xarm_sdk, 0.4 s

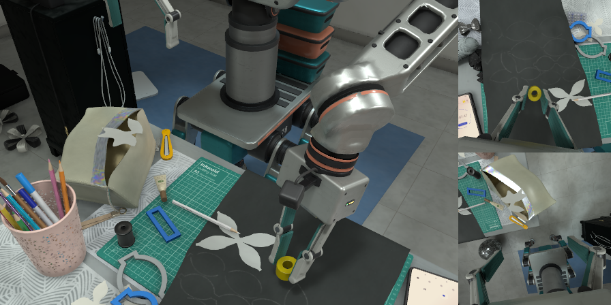R 493 41 224, 0 0 -100, 0 -100 0, 144. L 681 502 70, 26 -7 -96, -27 -96 0, 30. Camera 1041 653 619, -61 -44 -66, -59 81 0
right.set_servo_cartesian([493.4, 41.5, 224.0, -180.0, 0.0, 0.0])
right.set_gripper_position(849)
left.set_servo_cartesian([681.4, 502.3, 70.1, -179.7, -15.5, -15.9])
left.set_gripper_position(179)

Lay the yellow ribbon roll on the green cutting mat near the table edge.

right.set_servo_cartesian([493.4, 41.4, 223.8, -180.0, 0.0, 0.0])
left.set_servo_cartesian([629.1, 419.8, 93.2, -179.7, -15.0, -20.8])
left.set_gripper_position(1)
